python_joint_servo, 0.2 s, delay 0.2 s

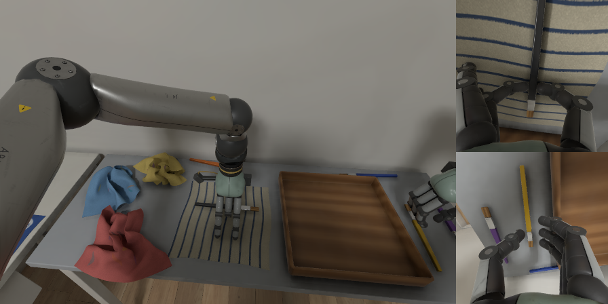R joints 134 61 -143 98 -75 18 35, 495 -466 71, -1 1 -100, 10 99 1, 23, tips 0 -21 145, 23 19 147, 0 19 147, -23 19 147. L joints 104 11 -115 89 -70 19 -14, 522 34 4, -9 0 -100, 100 -2 -9, 12, tips 0 17 129, 23 -92 138, 0 -12 131, -23 -92 138. Torso joints 617. Base. Camera 139 5 552, 75 7 -65, 9 -100 0
right.servo_j([2.335, 1.073, -2.488, 1.702, -1.311, 0.311, 0.612])
right.gripper.move(0.023)
right.move_thumb(0.000, -0.021, 0.145)
right.move_index(0.023, 0.019, 0.147)
right.move_middle(0.000, 0.019, 0.147)
right.move_ring(-0.023, 0.019, 0.147)
left.servo_j([1.822, 0.187, -1.999, 1.550, -1.216, 0.334, -0.236])
left.gripper.move(0.012)
left.move_thumb(0.000, 0.017, 0.129)
left.move_index(0.023, -0.092, 0.138)
left.move_middle(0.000, -0.012, 0.131)
left.move_ring(-0.023, -0.092, 0.138)
torso.move(0.617)
base.move(0.000, 0.000, 0.000)

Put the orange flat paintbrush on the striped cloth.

left.gripper.move(0.022)
left.move_thumb(0.000, 0.020, 0.129)
left.move_index(0.023, -0.101, 0.131)
left.move_middle(0.000, -0.019, 0.131)
left.move_ring(-0.023, -0.101, 0.131)
